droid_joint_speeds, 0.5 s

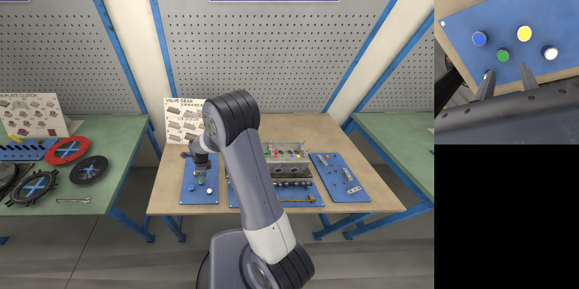R joints -31 47 93 0 41 121, 435 228 81, -1 -1 -100, 100 1 -1, 45. Torso joints 588. Base. Head 0 48. Camera 20 155 778, 67 0 -74, 0 -100 0

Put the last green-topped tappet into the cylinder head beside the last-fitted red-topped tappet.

[-0.06, 0.05, -0.02, 0.00, -0.03, 0.06, 0.60, 0.000, 0.000, 0.000, 0.000, 0.00, 0.00]
